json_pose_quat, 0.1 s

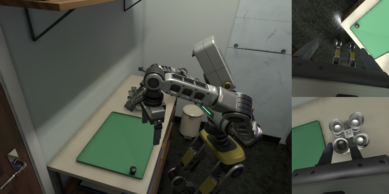R 318 -497 180, 40 -32 -86, -62 -79 0, 41. L 495 176 402, 0 0 -100, 0 -100 0, 110. Base. Camera 706 674 869, -30 -80 -52, -94 33 5
{"right": {"position": [0.318, -0.497, 0.180], "rotation": [0.087, 0.911, -0.314, 0.251], "gripper": 0.041}, "left": {"position": [0.495, 0.176, 0.402], "rotation": [0.000, 1.000, 0.000, 0.000], "gripper": 0.110}, "base": [0.000, 0.000, 0.000]}

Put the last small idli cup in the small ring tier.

{"right": {"position": [0.318, -0.497, 0.164], "rotation": [0.087, 0.911, -0.314, 0.254], "gripper": 0.031}}
